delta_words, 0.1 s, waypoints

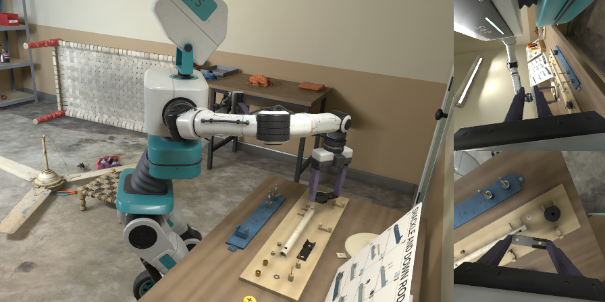R 365 614 1148, -1 100 0, 90 0 43, 93. L 106 457 1446, 22 0 -98, 0 100 0, 24. Base. Camera 701, 2 38 92, 100 -6 0

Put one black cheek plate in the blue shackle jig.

R left 29 up 16 away 11 cw 25 tipleft 1 close 10 L right 0 tipaway 0 B500500500
